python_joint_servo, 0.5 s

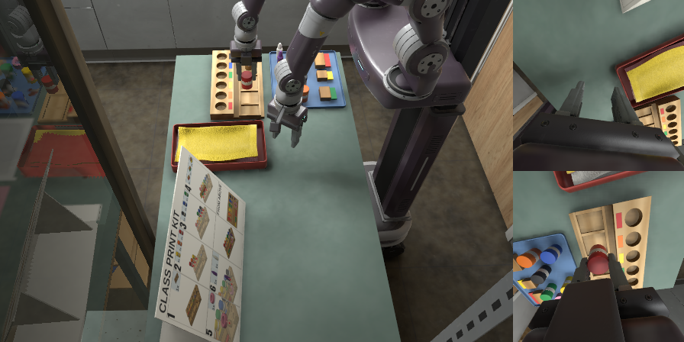R joints -13 39 29 87 1 25 -73, 459 -93 118, 0 0 -100, 100 -7 0, 36. L joints 6 15 41 103 0 21 -135, 379 222 170, -1 0 -100, 78 -63 -1, 50. Torso joints 798. Base. Camera 539 1010 1120, -6 -58 -81, -99 10 0
right.servo_j([-0.232, 0.685, 0.501, 1.511, 0.011, 0.443, -1.280])
right.gripper.move(0.036)
left.servo_j([0.102, 0.257, 0.717, 1.802, -0.008, 0.372, -2.349])
left.gripper.move(0.050)
torso.move(0.798)
base.move(0.000, 0.000, 0.000)

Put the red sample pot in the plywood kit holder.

right.servo_j([-0.274, 0.940, 0.351, 1.190, 0.009, 0.653, -1.235])
right.gripper.move(0.031)
left.servo_j([0.102, 0.257, 0.717, 1.803, -0.006, 0.372, -2.351])
